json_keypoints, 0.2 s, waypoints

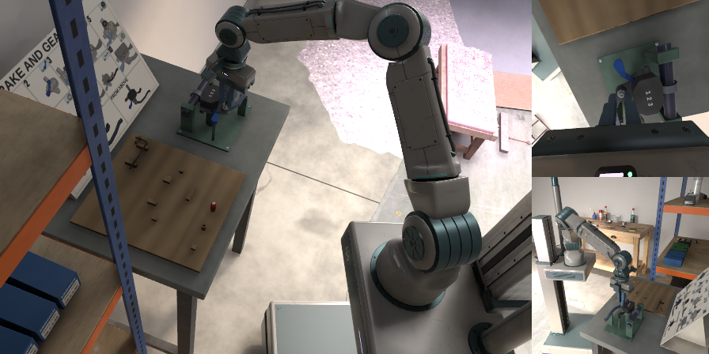R 446 -452 965, 0 0 -100, 85 -53 1, 12. Base. Camera 512 424 1861, -14 -58 -80, -99 4 14
{"arm": {"points": [445.6, -451.3, 1085.0, 432.5, -443.3, 965.0, 459.6, -460.3, 965.1]}, "base": [0.0, 0.0, 0.000]}

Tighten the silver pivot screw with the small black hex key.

{"arm": {"points": [450.6, -448.6, 1104.9, 437.1, -441.0, 984.8, 464.5, -457.6, 985.0]}, "base": [0.1, 0.0, 0.001]}
